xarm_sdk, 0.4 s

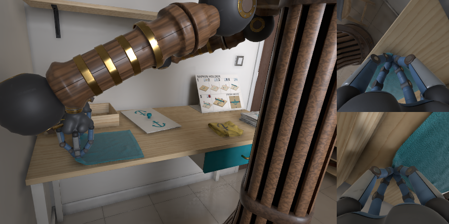R 775 145 40, 0 0 -100, -79 61 0, 2, tips 0 -10 178, 12 2 178, 2 11 177, -11 -2 179. L 603 280 43, 0 0 -100, 62 78 0, 1, tips 0 9 178, 12 -2 179, 2 -11 177, -8 -2 178. Base. Camera -69 766 498, 46 -83 -32, -86 -50 7
right.set_servo_cartesian([774.6, 144.9, 39.9, -180.0, 0.2, -127.4])
right.set_gripper_position(8)
right.move_thumb(0.0, -10.0, 178.4)
right.move_index(11.6, 2.3, 178.0)
right.move_middle(1.7, 11.4, 177.2)
right.move_ring(-11.0, -1.9, 178.8)
left.set_servo_cartesian([603.4, 280.0, 42.6, -180.0, 0.2, 141.5])
left.set_gripper_position(3)
left.move_thumb(0.0, 9.1, 178.3)
left.move_index(11.9, -1.9, 178.6)
left.move_middle(2.1, -11.0, 177.0)
left.move_ring(-7.5, -1.9, 177.6)
base.move(0.0, 0.0, 0.0)

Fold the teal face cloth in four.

right.set_servo_cartesian([763.5, 132.6, 67.7, -180.3, 1.3, -126.9])
right.set_gripper_position(0)
right.move_thumb(0.0, 16.8, 159.6)
right.move_index(-24.9, -0.1, 149.6)
right.move_middle(-0.3, -23.8, 149.9)
right.move_ring(26.4, 0.0, 148.7)
left.set_servo_cartesian([594.2, 267.7, 70.0, -180.0, 0.2, 141.5])
left.set_gripper_position(0)
left.move_thumb(0.0, -17.0, 159.6)
left.move_index(-25.9, 0.3, 148.5)
left.move_middle(-0.1, 22.1, 151.0)
left.move_ring(26.9, -0.3, 148.8)
base.move(-0.1, -0.1, 0.0)
